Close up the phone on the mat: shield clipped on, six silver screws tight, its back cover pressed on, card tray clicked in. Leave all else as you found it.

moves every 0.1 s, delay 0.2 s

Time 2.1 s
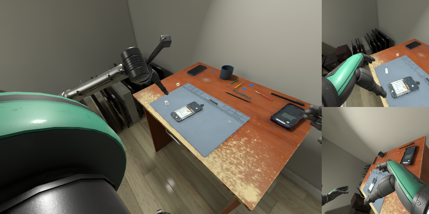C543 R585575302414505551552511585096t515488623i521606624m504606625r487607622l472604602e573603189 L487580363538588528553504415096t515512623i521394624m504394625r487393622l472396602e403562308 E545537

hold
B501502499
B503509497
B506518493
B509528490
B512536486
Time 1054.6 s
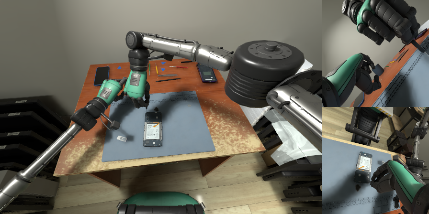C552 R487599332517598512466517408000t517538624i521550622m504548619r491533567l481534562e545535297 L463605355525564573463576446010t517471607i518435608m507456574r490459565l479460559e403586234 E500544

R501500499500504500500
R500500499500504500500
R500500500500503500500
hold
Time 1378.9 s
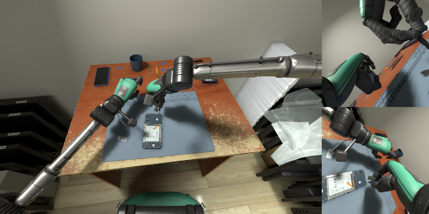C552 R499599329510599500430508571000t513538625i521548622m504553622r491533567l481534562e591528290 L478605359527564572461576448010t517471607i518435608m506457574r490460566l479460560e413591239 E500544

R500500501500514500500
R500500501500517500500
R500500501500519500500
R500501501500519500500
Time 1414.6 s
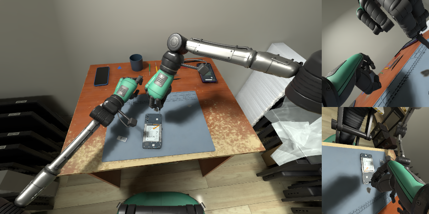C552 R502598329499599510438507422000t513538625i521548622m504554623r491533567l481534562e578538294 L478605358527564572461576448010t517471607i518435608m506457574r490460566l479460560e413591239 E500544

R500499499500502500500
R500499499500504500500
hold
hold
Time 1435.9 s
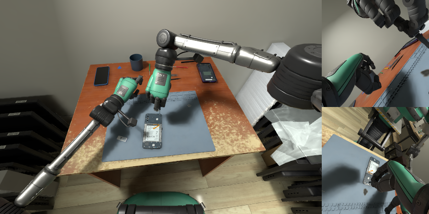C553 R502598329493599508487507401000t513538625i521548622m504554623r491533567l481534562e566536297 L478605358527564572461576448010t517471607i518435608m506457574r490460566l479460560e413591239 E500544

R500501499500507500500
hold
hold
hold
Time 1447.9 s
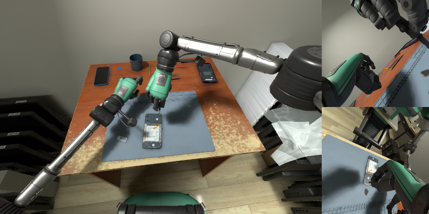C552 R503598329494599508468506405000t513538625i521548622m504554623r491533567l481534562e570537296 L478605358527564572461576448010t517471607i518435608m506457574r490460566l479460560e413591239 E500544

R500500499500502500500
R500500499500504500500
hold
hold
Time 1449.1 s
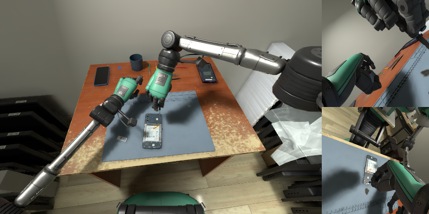C552 R502598329495599509462506408000t513538625i521548622m504554623r491533567l481534562e572537296 L478605358527564572461576448010t517471607i518435608m506457574r490460566l479460560e413591239 E500544

R500500499500504500500
hold
hold
hold
hold
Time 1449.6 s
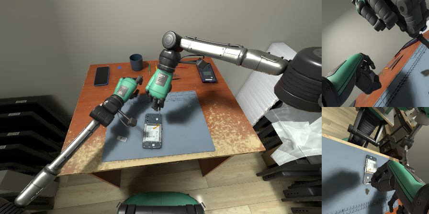C552 R502598329495599509459506409000t513538625i521548622m504554623r491533567l481534562e573537296 L478605358527564572461576448010t517471607i518435608m506457574r490460566l479460560e413591239 E500544

R500500500
hold
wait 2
R500499499
R500499499500501500500
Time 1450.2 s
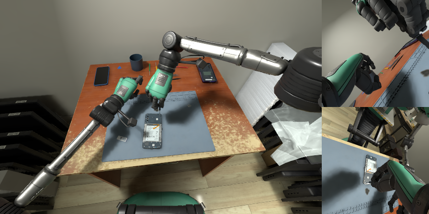C552 R502598329495599509459506409000t513538625i521548622m504554623r491533567l481534562e573537296 L478605358527564572461576448010t517471607i518435608m506457574r490460566l479460560e413591239 E500544

R500499500500502500500
R500499500500504500500
R500500500500504500500
R500500499500503500500
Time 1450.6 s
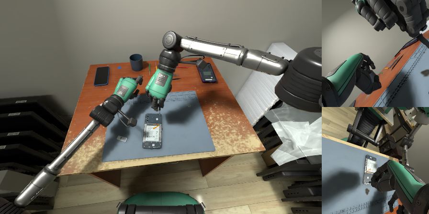C552 R502598329495599509457506410000t513538625i521548622m504554623r491533567l481534562e574537296 L478605358527564572461576448010t517471607i518435608m506457574r490460566l479460560e413591239 E500544

hold
hold
hold
R500500500500502500500e501496500
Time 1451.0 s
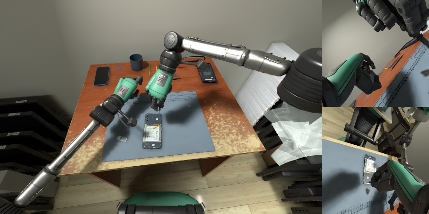C552 R502598329496599509454506412000t513538625i521548622m504554623r491533567l481534562e574537295 L478605358527564572461576448010t517471607i518435608m506457574r490460566l479460560e413591239 E500544

R500500500500504500500
hold
hold
hold
R499499500500502500500
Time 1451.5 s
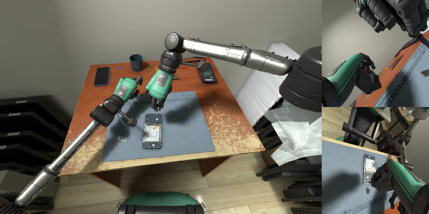C552 R502599329496600509451506413000t513538625i521548622m504554623r491533567l481534562e575537295 L478605358527564572461576448010t517471607i518435608m506457574r490460566l479460560e413591239 E500544

R499499500500504500500
hold
hold
R500500499500502500500
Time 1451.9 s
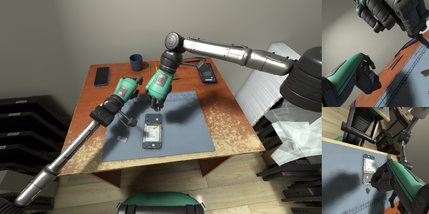C552 R502599329496600509448506415000t513538625i521548622m504554623r491533567l481534562e576537295 L478605358527564572461576448010t517471607i518435608m506457574r490460566l479460560e413591239 E500544

R500500499500503500500
R500500500500503500500
hold
R500499500
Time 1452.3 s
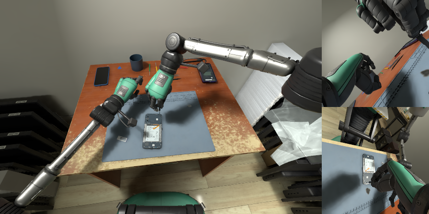C552 R502599329497600509445506416000t513538625i521548622m504554623r491533567l481534562e577537295 L478605358527564572461576448010t517471607i518435608m506457574r490460566l479460560e413591239 E500544

hold
hold
R500500500
hold
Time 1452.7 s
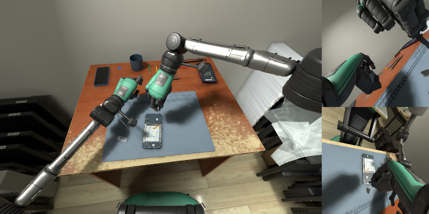C552 R502599329497600509445506417000t513538625i521548622m504554623r491533567l481534562e577537295 L478605358527564572461576448010t517471607i518435608m506457574r490460566l479460560e413591239 E500544

hold
hold
R500500499
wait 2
R500500500
hold
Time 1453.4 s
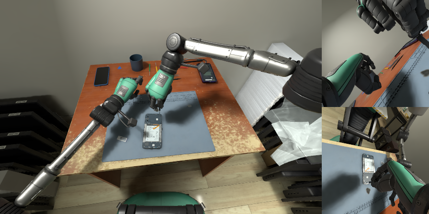C552 R502599329497600509445506417000t513538625i521548622m504554623r491533567l481534562e577537295 L478605358527564572461576448010t517471607i518435608m506457574r490460566l479460560e413591239 E500544

hold
R500499500
hold
R500499500500501500500
R500499500500502500500
R500499500500504500500
R500500499500504500500
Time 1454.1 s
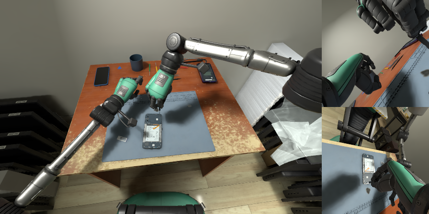C552 R502599329497600509444506417000t513538625i521548622m504554623r491533567l481534562e577537295 L478605358527564572461576448010t517471607i518435608m506457574r490460566l479460560e413591239 E500544

R500500499500503500500
hold
hold
R500500500500502500500
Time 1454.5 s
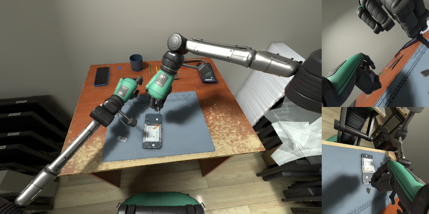C552 R502599329497600510440506420000t513538625i521548622m504554623r491533567l481534562e578537295 L478605358527564572461576448010t517471607i518435608m506457574r490460566l479460560e413591239 E500544

R500500500500503500500
R500500500500503500500
hold
hold
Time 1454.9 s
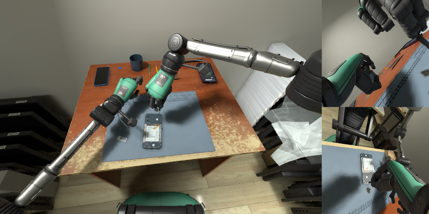C552 R502599329498600510438506422000t513538625i521548622m504554623r491533567l481534562e579537294 L478605358527564572461576448010t517471607i518435608m506457574r490460566l479460560e413591239 E500544

R500499499500502500500
R500499499500503500500
R500499500500503500500
R500500500
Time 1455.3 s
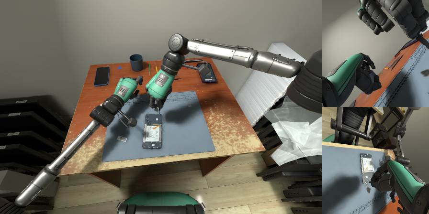C552 R502598329498600510436506424000t513538625i521548622m504554623r491533567l481534562e579537294 L478605358527564572461576448010t517471607i518435608m506457574r490460566l479460560e413591239 E500544

hold
hold
hold
R500500500
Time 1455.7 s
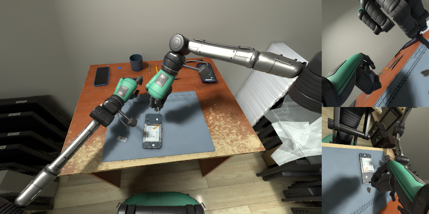C552 R502599329498600510435506424000t513538625i521548622m504554623r491533567l481534562e580537294 L478605358527564572461576448010t517471607i518435608m506457574r490460566l479460560e413591239 E500544

R500501500
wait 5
R500501500
hold
R500501500500503500500
R500501499500506500500
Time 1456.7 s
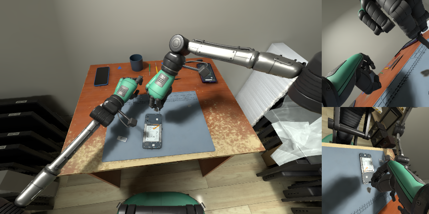C552 R502599329498600510435506424000t513538625i521548622m504554622r491533567l481534562e579537294 L478605358527564572461576448010t517471607i518435608m506457574r490460566l479460560e413591239 E500544

R500501499500510500500
R500501499500512500500
R500500500500513500500e510496497
R500501500500513500500
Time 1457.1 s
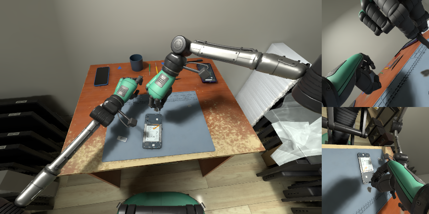C552 R502599329499599510426506433000t513538625i521548622m504554622r491533567l481534562e582537293 L478605358527564572461576448010t517471607i518435608m506457574r490460566l479460560e413591239 E500544

R499501500500513500500
R499501499500513500500
R500500499499511500500
R500500499499509500500
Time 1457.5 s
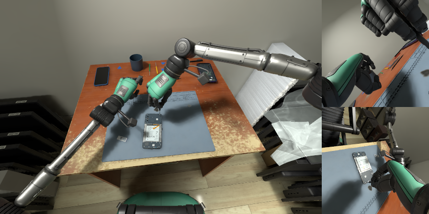C552 R502599328501599510414506449000t513538625i521548622m504554622r491533567l481534562e586536292 L478605358527564572461576448010t517471607i518435608m506457574r490460566l479460560e413591239 E500544

hold
hold
hold
R499501500500505500500
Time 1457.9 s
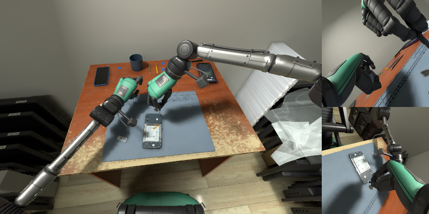C552 R502599328502600509412506454000t513538625i521548622m504554622r491533567l481534562e587536291 L478605358527564572461576448010t517471607i518435608m506457574r490460566l479460560e413591239 E500544

R499501500500509500500
R499501500500514500500
R499501500500516500500e508493497
R499500500500518500500
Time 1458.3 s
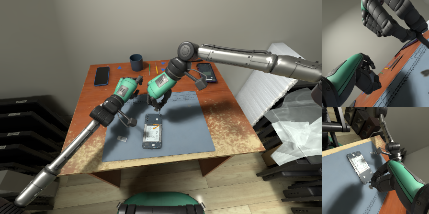C552 R501599328503600509407506464000t513538625i521548622m504554622r491533567l481534562e589535290 L478605358527564572461576448010t517471607i518435608m506457574r490460566l479460560e413591239 E500544

R499500500500518500500
R499501500500519500500
R499501500500518500500
R499500500500518500500
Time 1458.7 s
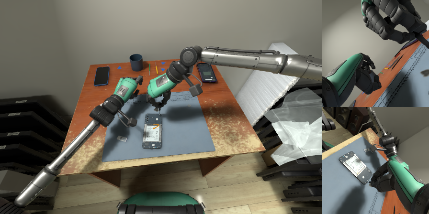C552 R501599328505600508401506488000t513538625i521548622m504554622r491533567l481534562e592532289 L478605358527564572461576448010t517471607i518435608m506457574r490460566l479460560e413591239 E500544

R499500500500518500500
R499501501500518500500e501488500
R498501501500518500500
R499501500500516499500
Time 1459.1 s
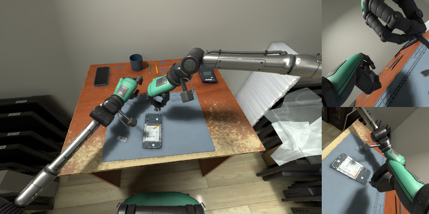C552 R500599328507600506401506513000t513538625i521548622m504554622r491533567l481534562e594529288 L478605358527564572461576448010t517471607i518435608m506457574r490460566l479460560e413591239 E500544

R499501500500512499500
R500501500500507500500
hold
hold
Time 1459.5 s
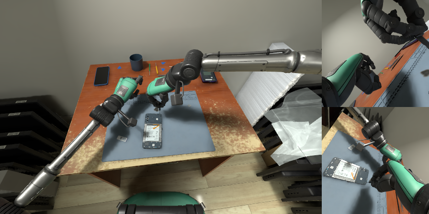C552 R500599328508600505405507530000t513538625i521548622m504554622r491533567l481534562e594526289 L478605358527564572461576448010t517471607i518435608m506457574r490460566l479460560e413591239 E500544

hold
R500501500500503500500
R499501500500508500500
R499500500499513500500
R499500500499516499500
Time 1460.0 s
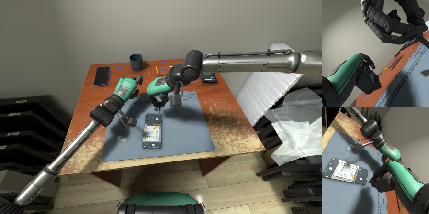C552 R500599328508600505406506534000t513538625i521548622m504554622r491533567l481534562e594526288 L478605358527564572461576448010t517471607i518435608m506457574r490460566l479460560e413591239 E500544

R499501501500518499500
R499501501500518500500
R500501501500519500500
R500501501500518500500
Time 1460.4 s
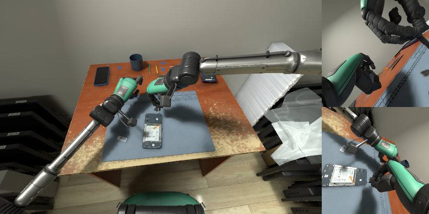C552 R500599328510600502416507554000t513538625i521548622m504554622r491533567l481534562e593526289 L478605358527564572461576448010t517471607i518435608m506457574r490460566l479460560e413591239 E500544

R499501501500518499500e493500504
R499501501500518500500
R499501501500518500500
R500501501500518500500
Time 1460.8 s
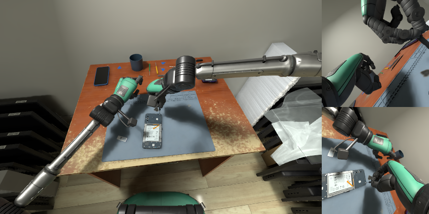C552 R499599329510600500432507573000t513538625i521548622m504554622r491533567l481534562e590526290 L478605358527564572461576448010t517471607i518435608m506457574r490460566l479460560e413591239 E500544

R500501500499516499500
R500501500499512499500
R500501500500507499500
R500501500
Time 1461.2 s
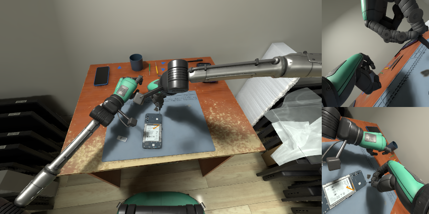C552 R499599329510600497451507587000t513538625i521548622m504554622r491533567l481534562e588527292 L478605358527564572461576448010t517471607i518435608m506457574r490460566l479460560e413591239 E500544

hold
hold
R500501500499504500500
R500501501499509500500
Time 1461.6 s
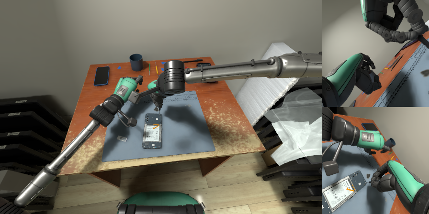C552 R499599329510599497455507589000t513538625i521548622m504554622r491533567l481534562e587528292 L478605358527564572461576448010t517471607i518435608m506457574r490460566l479460560e413591239 E500544

R500501501500513500500e490499504
R500501501500516500500
R500501501500518500500
R500501501499518500500
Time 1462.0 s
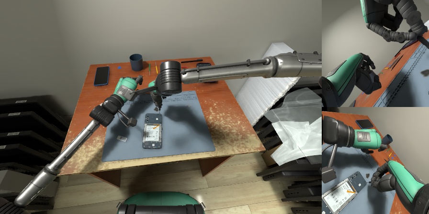C552 R499599329509600496469507595000t513538625i521548622m504554622r491533567l481534562e584527293 L478605358527564572461576448010t517471607i518435608m506457574r490460566l479460560e413591239 E500544

R500501501499518499500
R501501501499518499500
R500501500500518499500
R501501501500519500500e486502504
